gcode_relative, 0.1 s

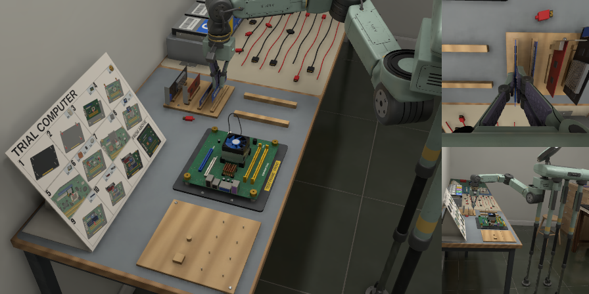R 748 -136 70, 0 0 -100, 100 0 0, 3. Base. Camera 302 1089 936, 26 -71 -65, -94 -33 -1

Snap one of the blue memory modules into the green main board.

G91 G1 X-5.7 Y7.7 Z16.9 A0.0 B0.0 C0.0 S0.5
